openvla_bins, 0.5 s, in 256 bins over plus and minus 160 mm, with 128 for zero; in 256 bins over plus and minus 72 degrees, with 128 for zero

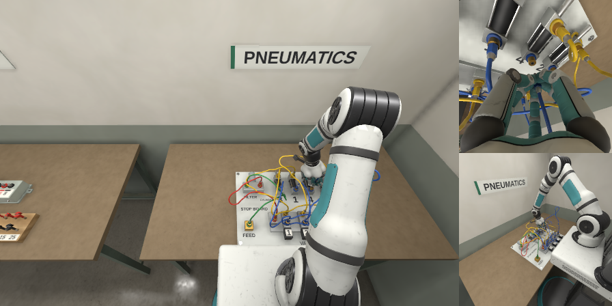R 420 143 938, 36 69 63, 88 -3 -47, 7, tips 0 -8 142, 9 -4 144, 10 11 143, -9 9 143, -8 -3 144. Base. Camera 933, 0 -64 -77

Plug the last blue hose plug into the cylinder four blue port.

128 132 133 128 128 128 61 128 128 128 128 128 128 127 128 128 129 129 127 128 128 128 128 128 128
